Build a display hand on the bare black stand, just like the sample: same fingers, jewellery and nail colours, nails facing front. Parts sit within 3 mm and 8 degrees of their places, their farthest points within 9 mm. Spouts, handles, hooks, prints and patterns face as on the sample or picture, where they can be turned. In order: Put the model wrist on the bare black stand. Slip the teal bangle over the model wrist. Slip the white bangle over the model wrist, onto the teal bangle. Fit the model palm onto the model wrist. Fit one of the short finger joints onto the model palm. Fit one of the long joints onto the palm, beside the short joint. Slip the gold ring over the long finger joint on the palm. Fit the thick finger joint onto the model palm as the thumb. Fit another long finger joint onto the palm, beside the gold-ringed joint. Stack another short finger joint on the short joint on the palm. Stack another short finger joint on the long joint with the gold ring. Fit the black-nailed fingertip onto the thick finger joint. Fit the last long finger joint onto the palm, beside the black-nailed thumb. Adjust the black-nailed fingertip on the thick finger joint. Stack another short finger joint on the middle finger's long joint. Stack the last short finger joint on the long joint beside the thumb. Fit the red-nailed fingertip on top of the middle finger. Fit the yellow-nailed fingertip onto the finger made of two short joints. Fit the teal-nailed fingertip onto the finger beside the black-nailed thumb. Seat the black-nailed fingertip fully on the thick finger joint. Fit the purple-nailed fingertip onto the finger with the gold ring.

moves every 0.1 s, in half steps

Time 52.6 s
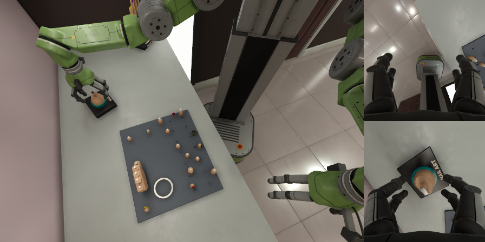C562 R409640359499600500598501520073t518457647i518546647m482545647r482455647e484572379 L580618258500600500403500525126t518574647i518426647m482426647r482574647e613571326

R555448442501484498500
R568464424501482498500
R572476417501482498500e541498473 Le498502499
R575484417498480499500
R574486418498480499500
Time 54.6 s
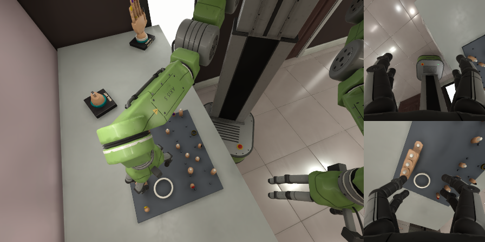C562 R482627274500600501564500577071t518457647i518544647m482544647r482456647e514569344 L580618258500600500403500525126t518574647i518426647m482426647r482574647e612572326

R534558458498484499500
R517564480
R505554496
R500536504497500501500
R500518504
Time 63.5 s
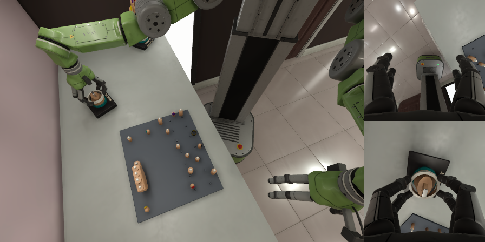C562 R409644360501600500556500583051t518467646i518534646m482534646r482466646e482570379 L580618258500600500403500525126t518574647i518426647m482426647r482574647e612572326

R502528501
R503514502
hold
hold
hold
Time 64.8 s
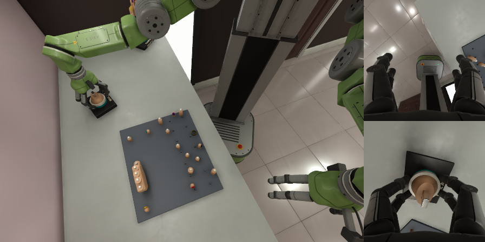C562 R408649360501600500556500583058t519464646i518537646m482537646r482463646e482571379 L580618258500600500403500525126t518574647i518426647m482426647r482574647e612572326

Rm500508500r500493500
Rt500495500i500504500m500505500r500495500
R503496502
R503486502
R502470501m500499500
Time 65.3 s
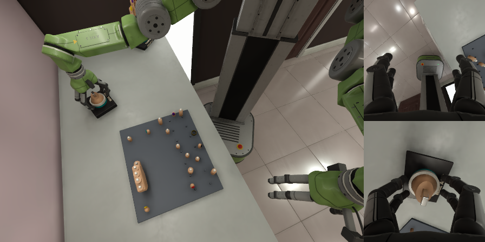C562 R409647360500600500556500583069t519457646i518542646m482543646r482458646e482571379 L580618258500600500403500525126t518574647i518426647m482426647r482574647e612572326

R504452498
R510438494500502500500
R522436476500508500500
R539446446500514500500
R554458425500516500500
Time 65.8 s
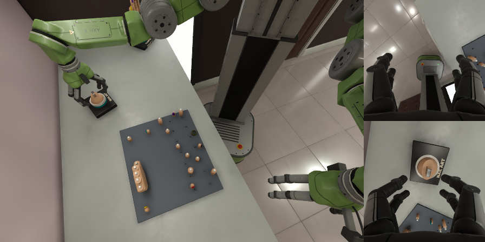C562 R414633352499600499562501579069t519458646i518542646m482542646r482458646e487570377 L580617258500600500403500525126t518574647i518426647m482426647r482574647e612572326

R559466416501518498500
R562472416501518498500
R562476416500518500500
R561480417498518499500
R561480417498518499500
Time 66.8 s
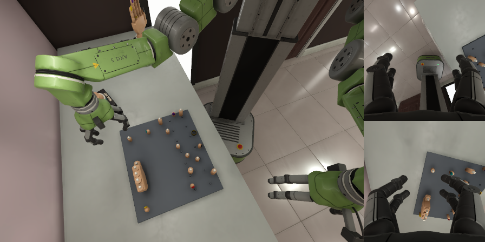C562 R445623306500600501584500555069t519458646i518542646m482542646r482458646e500571360 L580618258500600500403500525126t518574647i518426647m482426647r482574647e612572326

R560488415498518499500
R562490416498518499500
R563490414498518499500
R562494416499518502500
R560496419499516502500
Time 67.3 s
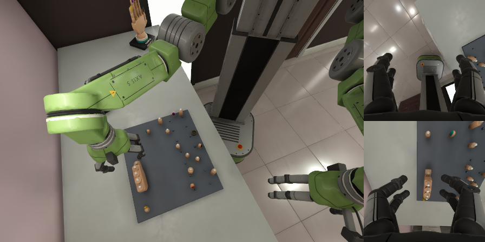C562 R461621283499600501592500540069t519458646i518542646m482542646r482458646e504568347 L580618258500600500403500525126t518574647i518426647m482426647r482574647e612572326

R553502431498514499500
R537510450498510499500
R523514474498506499500
R510512492
R502508501
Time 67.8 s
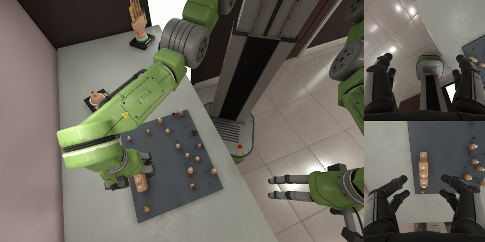C562 R467624273500600501594500534069t519458646i518542646m482542646r482458646e506566340 L580618258500600500403500525126t518574647i518426647m482426647r482574647e612572326

hold
hold
hold
hold
hold
R502514504t500506500i500495500m500494500r500506500
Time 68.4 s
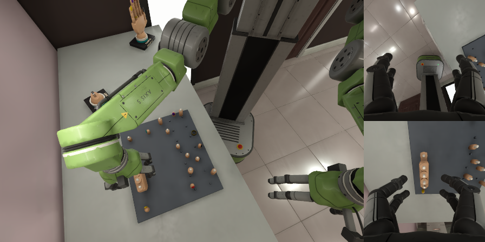C562 R467625273500600500594500534069t519458646i518542646m482542646r482458646e506566340 L580618258500600500403500525126t518574647i518426647m482426647r482574647e612572326

R502532504t500510500m500490500r500510500
R502550504499502502500t500505500i500495500m500495500r500505500
R502554501t500505500i500495500m500495500r500505500
R502552501t500503500i500495500m500497500r500503500
R502542501i500495500
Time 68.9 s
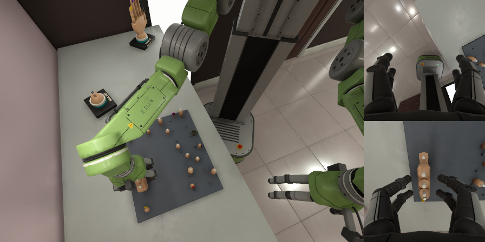C562 R467638273500600500594500533052t519467646i518535646m482534646r482466646e506569340 L580618258500600500403500525126t518574647i518426647m482426647r482574647e612572326

R501526503t500503500i500495500m500495500r500505500
R502514504t500510498i500486497m500485497r500515497
Rt499500500i500499500m500499500r500501500
Rt500498501
hold
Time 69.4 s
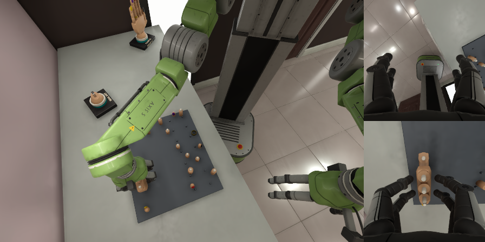C562 R467641273499600500594501533045t518469647i518530646m482529646r482470646e506570340 L580618258500600500403500525126t518574647i518426647m482426647r482574647e612572326

hold
Rm500502500
Rr500499500
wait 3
R501498503t500504499i500498500m500497500r500503500
Rt500509499i500492500m500492500r500508500
Rt500513499i500489500m500488500r500512500
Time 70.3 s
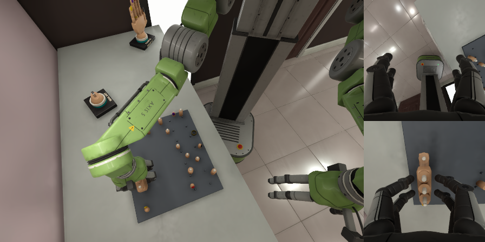C562 R467641273499600500594501533038t519474646i518528646m482528646r482472646e506570340 L580618258500600500403500525126t518574647i518426647m482426647r482574647e612572326

R502498501t500512500i500489500m500488500r500512500
Rt500510500i500489500m500488500r500511500
Rt500505498i500491497m500491497r500509497
Rt500514493i500477490m500478490r500521490
Rt500524487i500465481m500466481r500534481
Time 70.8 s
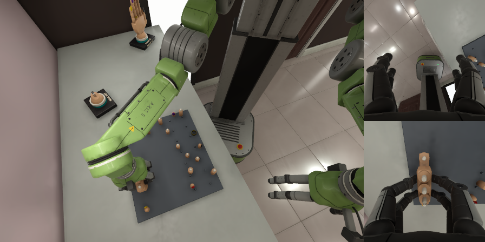C562 R467641273499600500594501533020t519483646i518518646m482518646r482482646e506570340 L580618258500600500403500525126t518574647i518426647m482426647r482574647e612572326

Rt500526487i500465480m500465480r500535480
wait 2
R503494502i500465481r500534481
R503478502
R500462507
R482446531500494500500
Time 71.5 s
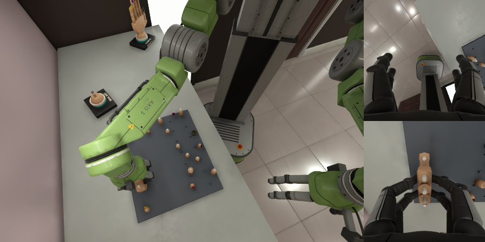C562 R467638274499600500594501533019t519483645i518518645m482518645r482483645e506570341 L580618258500600500403500525126t518574647i518426647m482426647r482574647e612572326

R463438559500490500500
R450444580500490500500
R444456590502490501500
R441466591503488499500
R440470590503488499500
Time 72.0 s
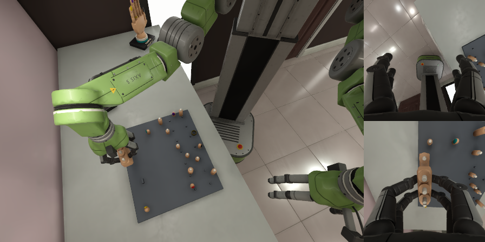C562 R454626293499600499591501542019t519483645i518518645m482518645r482483645e503572353 L580617258500600500403500525126t518574647i518426647m482426647r482574647e612572326

R440472590500488500500
R440472593500488500500
R442474594502490501500
R440476593502490501500
R441478591502488501500
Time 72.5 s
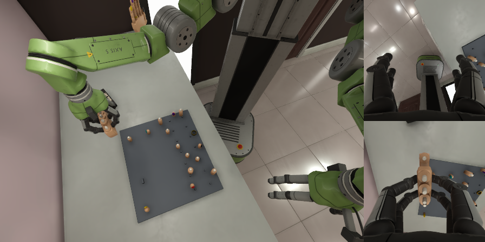C562 R438620316499600499586501551019t519483645i518518645m482518645r482483645e498571364 L580618258500600500403500525126t518574647i518426647m482426647r482574647e612572326

R440480593502488501500
R440480593502490501500
R440480593502490501500
R443482592500488500500
R443484592500488500500
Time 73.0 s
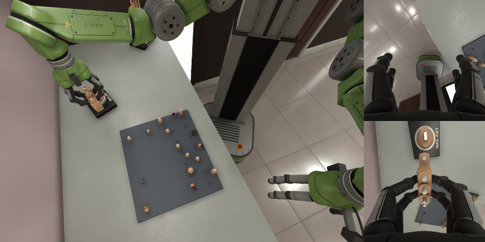C562 R422616341500600499580501559019t519484645i518518645m482518645r482483645e491567373 L580618258500600500403500525126t518574647i518426647m482426647r482574647e612572326

R442488589502490501500
R447494585502490501500
R459502564
R474508543499496502500
R489508522501496503500
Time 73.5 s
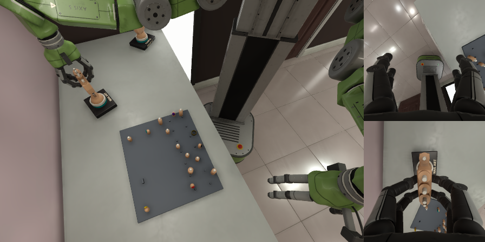C562 R409616359500600499576501565019t519483645i518518645m482518645r482483645e483564379 L580617258500600500403500525126t518574647i518426647m482426647r482574647e613572326

R500508507
hold
hold
hold
hold
hold
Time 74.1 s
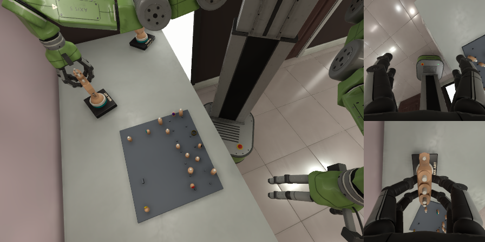C562 R408617360499600500575501566019t519484645i518518645m482518645r482483645e483564379 L580618258500600500403500525126t518574647i518426647m482426647r482574647e612572326

hold
R503496502
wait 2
R503508502
R504520500
R504524500
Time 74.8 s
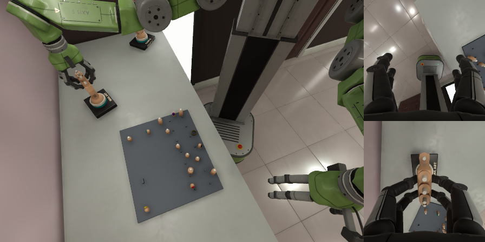C562 R409621360500600500575501566019t519483645i518518645m482518645r482483645e484565379 L580618258500600500403500525126t518574647i518426647m482426647r482574647e612572326

R504520500
R503526502
R503530502
R503530502
R502520501
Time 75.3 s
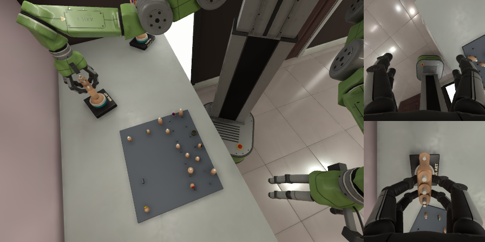C562 R409627360499600500575501566019t519484645i518518645m482518645r482483645e484568379 L581618258500600500403500525126t518574647i518426647m482426647r482574647e612572326

hold
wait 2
R502496501
hold
hold
Ri500465480m500466482r500533482
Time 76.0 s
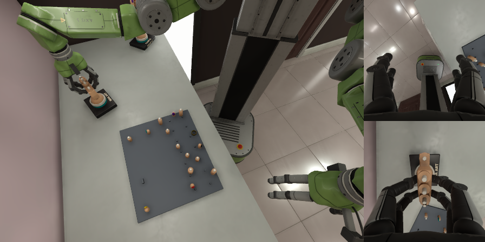C562 R408627360499600500575500566019t519484645i518518645m482518645r482483645e484568379 L580618258500600500403500525126t518574647i518426647m482426647r482574647e612572326

R503496502
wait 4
R502500501t500513495i500481492m500482493r500518493
R503502502t500501500i500499500m500499500r500501500
R505504503t500499500i500501500m500501500r500499500
Rt500498500i500501500m500501500r500499500
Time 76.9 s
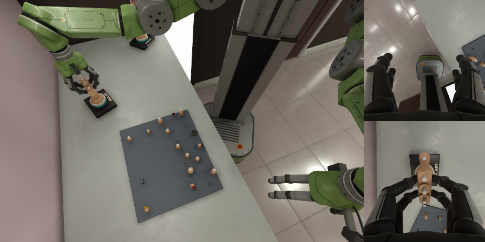C562 R409627360499600500575501566022t519482646i518520646m482519646r482481646e484568380 L581618258500600500403500525126t518574647i518426647m482426647r482574647e612572326

Ri500501500m500501500r500499500
Rt500498500i500502500m500502500r500498500
Rt500493500i500507500m500507500r500493500
Rt500493500m500507500r500492500
Ri500505501r500494501
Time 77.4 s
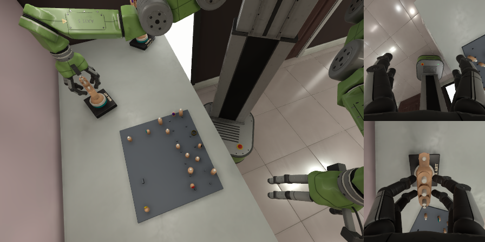C562 R409628360499600500575501566034t519475646i518525646m482525646r482475646e484569380 L580618258500600500403500525126t518574647i518426647m482426647r482574647e612572326

Rt500497501m500503501
hold
hold
R502496501
hold
R503494499
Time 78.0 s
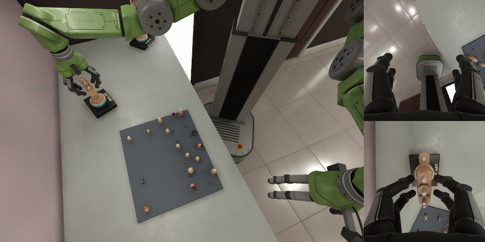C562 R409628360499600500575501566039t519472647i518528647m482528647r482472647e484569380 L580618258500600500403500525126t518574647i518426647m482426647r482574647e612572326

hold
R503486502
R503472502
R502454501
R503440502
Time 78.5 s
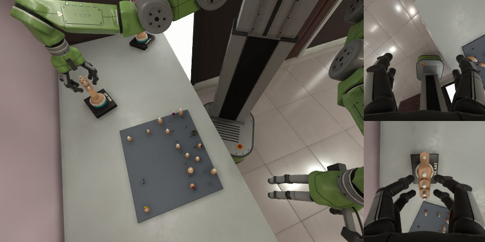C562 R409621360499600500575501566039t519472647i518528647m482528647r482472647e484567379 L580618258500600500403500525126t518574647i518426647m482426647r482574647e612572326

R517442487
R541458459498500496500
R561484436494500494500
R570506425494502494500
R572524422494502494500
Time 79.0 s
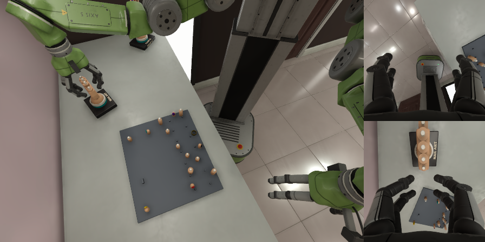C562 R421615346502600496576501566039t519472647i518528647m482528647r482472647e490566376 L580618258500600500403500525126t518574647i518426647m482426647r482574647e612572326

R571530424494502494500
R572536426492502493500
R570538425492502493500
R569540427494502494500
R569542427494502494500
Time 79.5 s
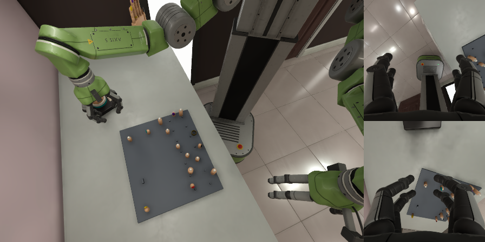C562 R439626325507599491577500564039t519472647i518528647m482528647r482472647e499574371 L580618258500600500403500525126t518574647i518426647m482426647r482574647e612572326

R567546430494502494500
R563548433492502493500
R553544446
R538540464495500497500
R521532480
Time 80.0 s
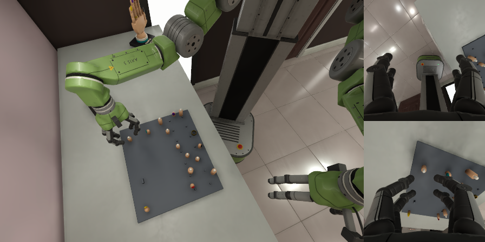C562 R452638311511599488577499563039t519472647i518527647m482528647r482472647e505580368 L580618258500600500403500525126t518574647i518426647m482426647r482574647e612572326

R509518493
R503508499
hold
hold
hold
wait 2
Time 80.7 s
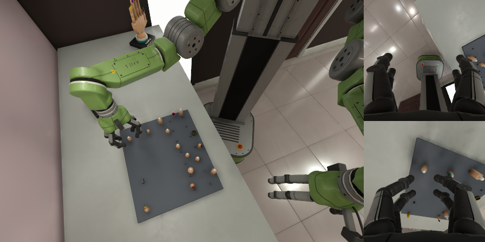C562 R453640310511598487577500563039t519472647i518527647m482528647r482472647e506581368 L580618258500600500403500525126t518574647i518426647m482426647r482574647e612572326

R501516503t500503499i500496499m500496499r500504499
R501534503t500509498i500487497m500487497r500513497
R503546502t500503499i500496499m500496499r500504499
R503546502t500509498i500488497m500488497r500512497
R502532501499500502500t500497501i500506501m500505501r500495501
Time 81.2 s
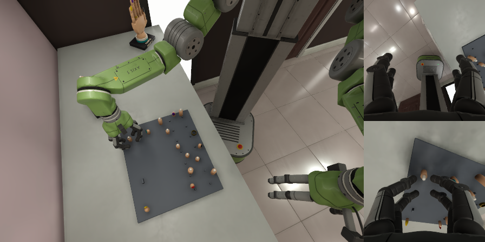C562 R453649310512598487577499563025t519478645i518519645m482520645r482480645e505583367 L580618258500600500403500525126t518574647i518426647m482426647r482574647e612572326

R501516503i500506502m500505502r500495502
Rr500492502
R503500502m500504501
Ri500501500
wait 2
R503500502t500505500i500494500m500494500r500505500
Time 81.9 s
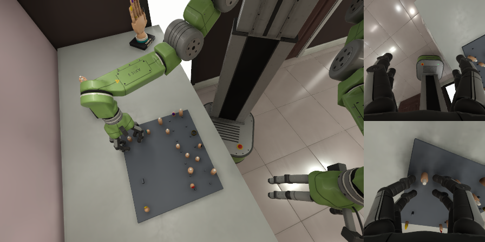C562 R453651310511598487577500563034t519475646i518525647m482525647r482475646e506583368 L580618258500600500403500525126t518574647i518426647m482426647r482574647e612572326

Rt500511500i500488500m500488500r500511500
Rt500512500i500488500m500488500r500512500
Rt500505500i500495500m500495500r500506500
Rt500504499i500493498m500493498r500507498
Rt500508497i500488495m500488495r500511495
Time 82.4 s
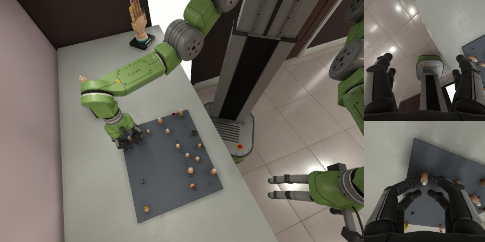C562 R453652310511598487577500563013t519486647i518515647m482514646r482486646e506583368 L580618258500600500403500525126t518574647i518426647m482426647r482574647e612572326

Rt500511495i500483493m500484493r500515493
Rt500511495r500512495
Rt500511496i500484494
R503496502t500511496m500492497r500508497
R502480501
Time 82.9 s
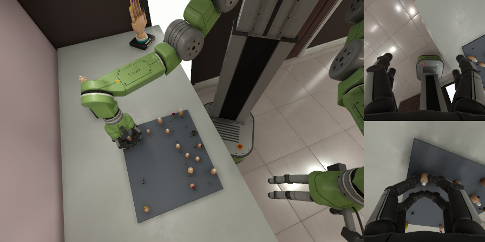C562 R453651310511598487577500563010t519487646i518513646m482506643r482494643e506583368 L580618258500600500403500525126t518574647i518426647m482426647r482574647e612572326

R498462503i500484493
R477442512
R456430523
R438428530
R431436534
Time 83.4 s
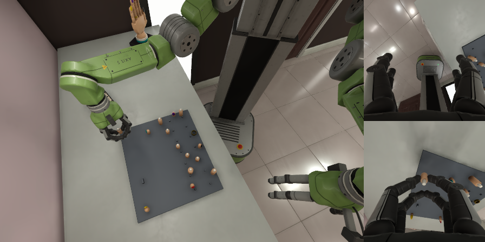C562 R444637314511598486577501563010t519487646i518513646m482505643r482494643e501579368 L580618258500600500403500525126t518574647i518426647m482426647r482574647e612572326

R427444536500498500500
R426448538
R424450538
R424450538
R427454536
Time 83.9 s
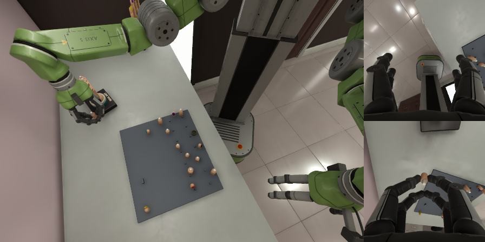C562 R424624324511598486577500564010t519487646i518513646m482505643r482494643e486568367 L580618258500600500403500525126t518574647i518426647m482426647r482574647e612572326

R436460534
R455472525
R475482515
R491492507
hold
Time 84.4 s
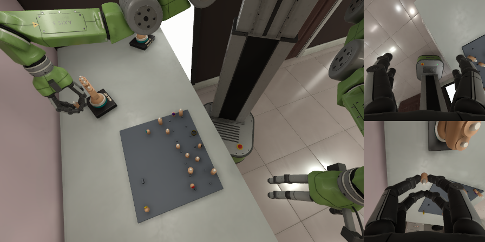C562 R413618329511598486577500564010t519487646i518513646m482505643r482494643e477560368 L580618258500600500403500525126t518574647i518426647m482426647r482574647e613572326

hold
hold
B499500500
B491504500
B477510500
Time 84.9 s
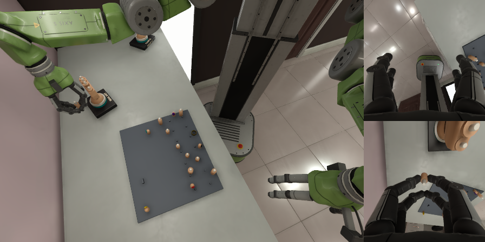C562 R414619330511598487577500564010t519487646i518513646m482505643r482494643e478560369 L581618259500600501403500525126t518574647i518426647m482426647r482574647e613572327

B464516500
B459519500
B462518500
B472513500
hold
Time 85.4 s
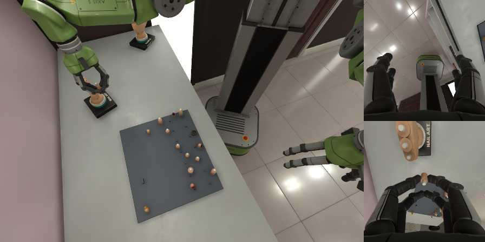C562 R429616349510598485577502564010t519487646i518513646m482505643r482494643e491560385 L596616277499600500403499525126t518574647i518426647m482426647r482574647e626572343

hold
hold
R492508490501498498500
hold
hold
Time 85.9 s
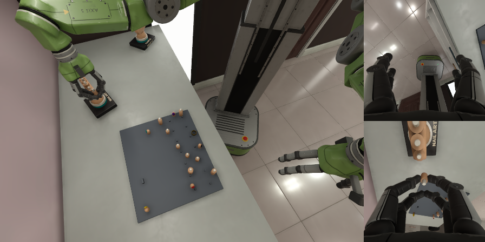C562 R425619345511598487576500565010t519487646i518513646m482505643r482494643e490560384 L593618273500600501403500525126t518574647i518426647m482426647r482574647e626572342

hold
hold
hold
hold
R497500498
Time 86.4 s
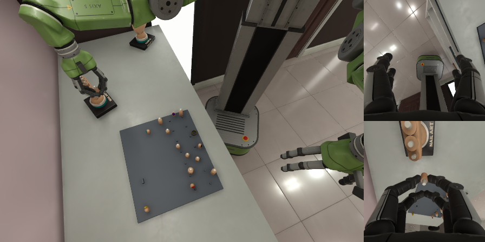C562 R426618346511598486576500565010t519487646i518513646m482505643r482494643e491560385 L594618274500600501403500525126t518574647i518426647m482426647r482574647e626571343

R489482507
R479464516
R469452521
R462454521
R466470515
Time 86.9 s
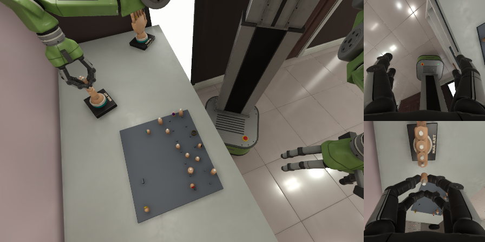C562 R418609350511598486576500565010t519487646i518513646m482505643r482494643e484552385 L594617275500600500403500525126t518574647i518426647m482426647r482574647e626572343

R476492509
R490504506
R499504502502500501500
L505498503
hold
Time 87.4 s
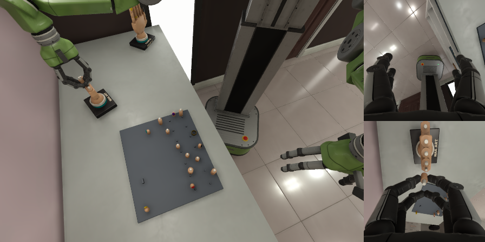C562 R416610350511599487576500565010t519487646i518513646m482505643r482494643e481549385 L594618275500600500403500525126t518574647i518426647m482426647r482574647e626572343

hold
hold
hold
R503498502
hold
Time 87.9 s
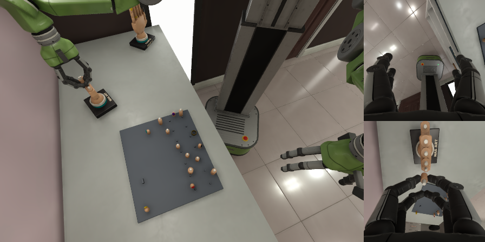C562 R416610350511599487576500565010t519487646i518513646m482505643r482494643e482549385 L594618275500600500403500525126t518574647i518426647m482426647r482574647e626572343

hold
hold
hold
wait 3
R508510507499500502500
R511524509
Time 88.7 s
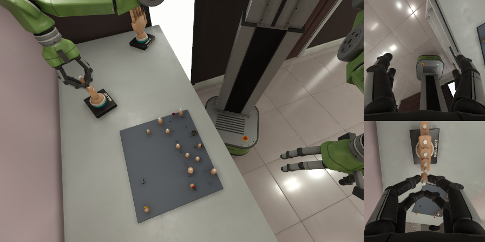C562 R416612351511599487576500565010t519487646i518513646m482505643r482494643e482550385 L594618275500600500403500525126t518574647i518426647m482426647r482574647e626572343

R509530508497500501500
R505524503
R505524503499500502500
R503522502
R504518500
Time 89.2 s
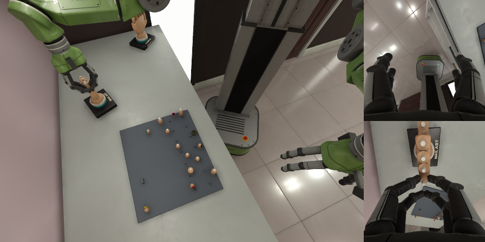C562 R417619351510598486576502565010t519487646i518513646m482505643r482494643e483555386 L594618275500600500403500525126t518574647i518426647m482426647r482574647e626572343

R505514503t500512495i500485494
hold
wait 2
R503504502t500506497i500492497m500496498r500504498
Rt500499500i500499500m500499500r500501500
R505502503i500501500m500501500r500499500
